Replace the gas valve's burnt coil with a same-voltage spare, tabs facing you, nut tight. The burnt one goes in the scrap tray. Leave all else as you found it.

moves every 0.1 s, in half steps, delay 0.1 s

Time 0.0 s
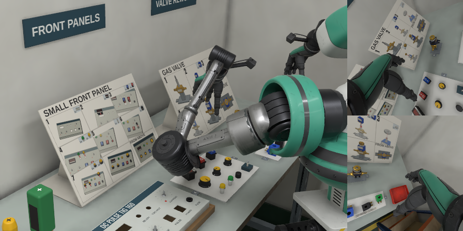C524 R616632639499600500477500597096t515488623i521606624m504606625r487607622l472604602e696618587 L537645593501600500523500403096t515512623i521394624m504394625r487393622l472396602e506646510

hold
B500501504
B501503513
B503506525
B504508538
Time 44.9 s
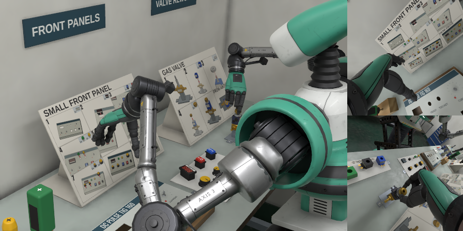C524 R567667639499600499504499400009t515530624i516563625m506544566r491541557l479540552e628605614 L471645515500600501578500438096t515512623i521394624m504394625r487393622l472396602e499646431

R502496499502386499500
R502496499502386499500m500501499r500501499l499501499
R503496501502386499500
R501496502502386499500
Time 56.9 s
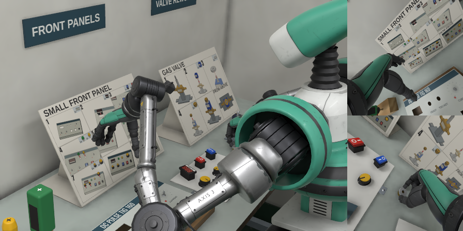C524 R564690611497600500416498555012t515527624i515564625m507545563r490543555l478542550e666613603 L471645515500600501578500438096t515512623i521394624m504394625r487393622l472396602e498646431

hold
Rt502511497i502490497
Rt501504499i501496499
Rt500499500i500501500
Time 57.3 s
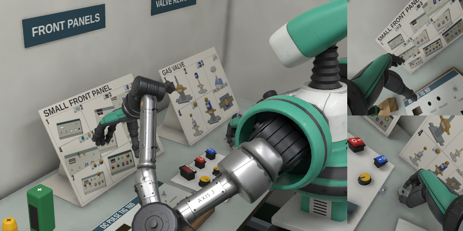C524 R564690611497600500416498555012t515527624i515564625m507545563r490543555l478542550e666613603 L471645515500600501578500438096t515512623i521394624m504394625r487393622l472396602e498646431

Rt500499500i500501500
R500498500t500498500i500502500
R500492500t500498500i500502500
R500486500t500494500i500506500m500500502r500499501l500499501
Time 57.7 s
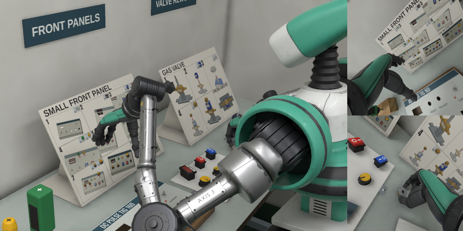C524 R564690611497600500416498555016t515525624i515567625m507545563r490543555l478542550e666613603 L471645515500600501578500438096t515512623i521394624m504394625r487393622l472396602e498646431

R500478500t500490500i500511500m500499506r500499502l501497503
R499472503t500489500i500512500r500498506l500499504
R500458517m499500506r500499504l500499503
R503444532501500497500i500504500m499500506r500498506l500499506
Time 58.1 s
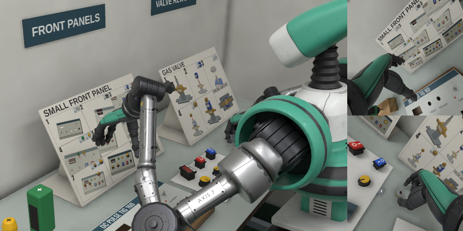C524 R564686612497600500416498555029t515516624i515577626m507544568r490542558l478540553e667612602 L471645515500600501578500438096t515512623i521394624m504394625r487393622l472396602e498646431

R505426545r500499505
R506418554499500498500r500499505l501500504
R508428568m500500501r500500502
R508446578499500498500m500500501r500500501
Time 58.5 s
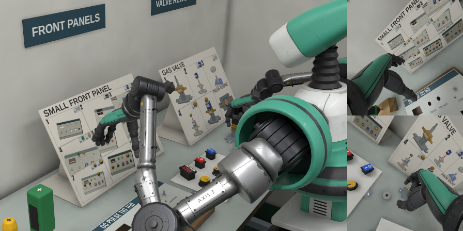C524 R565672620499600500416499555035t515512624i515581626m506544573r490540565l478539559e670611600 L471645515500600501578500438096t515512623i521394624m504394625r487393622l472396602e498646431

R506474576499500498500
R507496566499500498500
R505504550499500498500
R504504534
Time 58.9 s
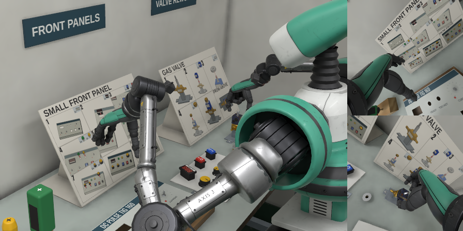C524 R566666635499600499416500555035t515512624i515581626m506544574r490540566l479539559e669610601 L471645515500600501578500438096t515512623i521394624m504394625r487393622l472396602e498646431

R503502518
hold
hold
hold
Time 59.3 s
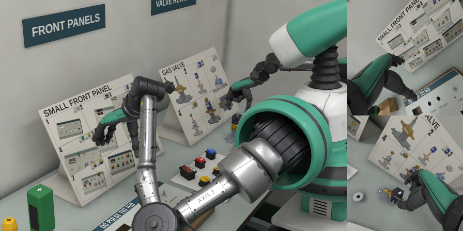C524 R567666640500600499416500555035t515512624i515581626m506544574r490540566l479539559e668610601 L471645515500600501578500438096t515512623i521394624m504394625r487393622l472396602e498646431

R501514497t500506500i500495500
R501530497t500511500i500489500
R501536497t500512500i500488500
R500530500t500511500i500487500
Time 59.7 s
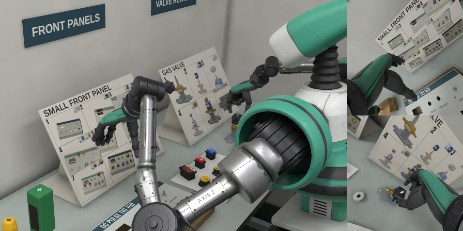C524 R567670639500600499416500555025t515519624i515574626m506544574r490540566l479539559e668611602 L471645515500600501578500438096t515512623i521394624m504394625r487393622l472396602e498646431

R500516500t500509500i500494500
Rt500499500i500495500
Rt501506498i501492498m500500499r500500499
Rt502514496i502484495m500500497r500500497l500500497
Rt502521494i503480493
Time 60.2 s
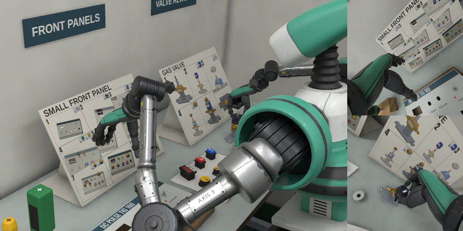C524 R567673639500600499416500555016t515524625i515566626m506544574r490540566l479539559e667611602 L471645515500600501578500438096t515512623i521394624m504394625r487393622l472396602e498646431

Rm500500497r500500497l501500497
Rt502522494i503480493m500500497r500500497l501501498
Rm500500497r500500497l501501498
Rm500500497r500500497l500500498
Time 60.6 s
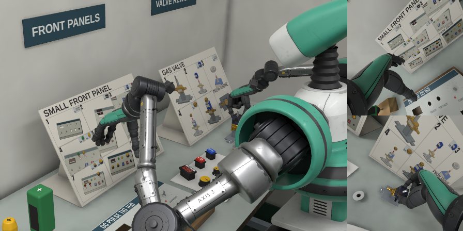C524 R567673639500600499416500555014t515525624i515565625m506544570r490540562l479540556e667611602 L471645515500600501578500438096t515512623i521394624m504394625r487393622l472396602e498646431

Rm500500497r500500497l500500498
hold
R500492500m500500497r500501498l500501498
R500482500
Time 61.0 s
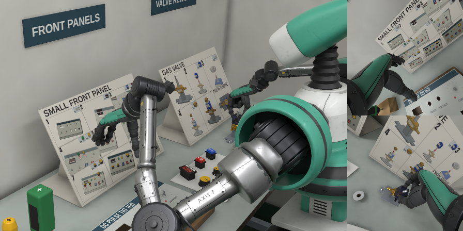C524 R567673639500600499416500555014t515526624i515565625m506544567r491540559l479540553e667611602 L471645515500600501578500438096t515512623i521394624m504394625r487393622l472396602e498646431

R500472500m500500497
R500466500m500501498r499501499l500501499
R500462500
R500458500
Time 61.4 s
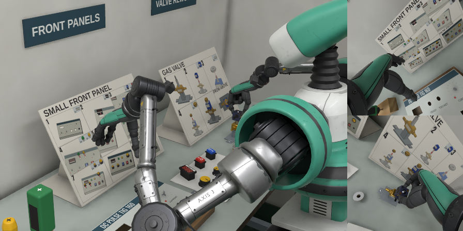C524 R567668639500600499416500555014t515526624i515565625m506545563r490541557l478541552e668610601 L471645515500600501578500438096t515512623i521394624m504394625r487393622l472396602e498646431

R500454500r500501499
R504454502
R530466511500506500500
R560480524500516500500
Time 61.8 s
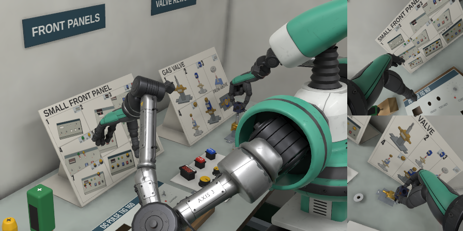C524 R568659640500600499416500555014t515526624i515565625m506545563r490542556l478542551e670610600 L471645515500600501578500438096t515512623i521394624m504394625r487393622l472396602e498646431

R589496533500522500500
R602506539500524500500e555512452
R606518541500526500500e552518449
R605528542501526497500
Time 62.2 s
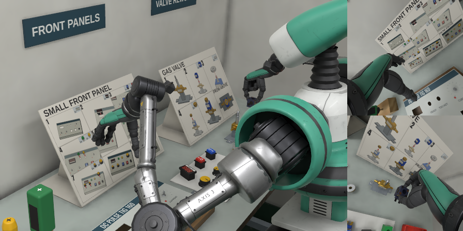C524 R583658646499600499424500566014t515526624i515565625m506545563r490542556l478542551e678611593 L471645515500600501578500438096t515512623i521394624m504394625r487393622l472396602e498646431

R603534540501526497500
R605536539500526500500
R605534539500526500500e529508458
R605534539500524500500e524510461
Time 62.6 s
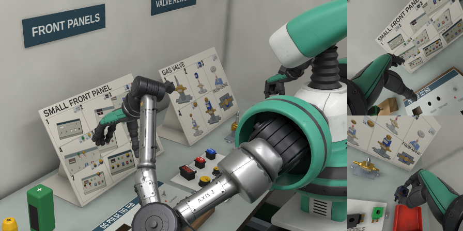C524 R605665655499600499438500579014t515526624i515565625m506545563r490542556l478542551e687613583 L471645515500600501578500438096t515512623i521394624m504394625r487393622l472396602e498646431

R603534540502526499500e519508467
R598540536502526499500e513502476
R575552528500524500500e506502488
R550562519500522500500e500502500
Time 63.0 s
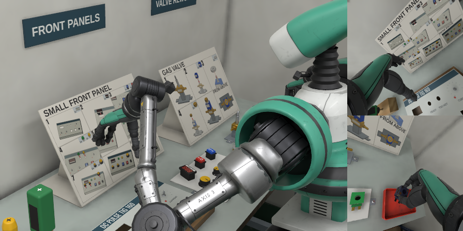C524 R626673663499600500454500589014t515526624i515565625m506545563r490542556l478542551e691615576 L471645515500600501578500438096t515512623i521394624m504394625r487393622l472396602e498646431

R527560511502516499500e496500508
R511548505502508499500e496502508
R501532502e496502508
R500520500e498500504
